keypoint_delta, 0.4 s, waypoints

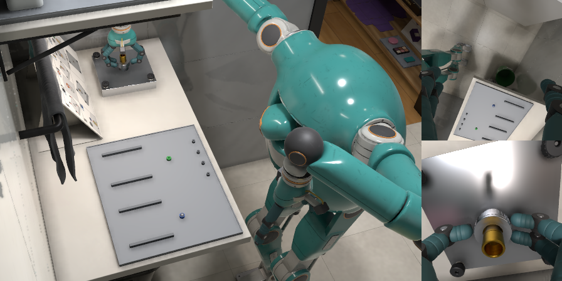R -210 1301 1525, 0 100 1, -98 0 -17, 44, tips 0 -31 129, 12 30 131, -12 30 131. L 222 1030 728, 1 100 0, -76 1 -65, 126, tips 0 75 145, 12 -74 147, -12 -74 147. Base. Camera 1350, 5 74 68, 100 -6 0

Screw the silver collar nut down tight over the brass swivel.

R500500500490500497510500502t500506500i500495500m500495500 L500500500 B500500500
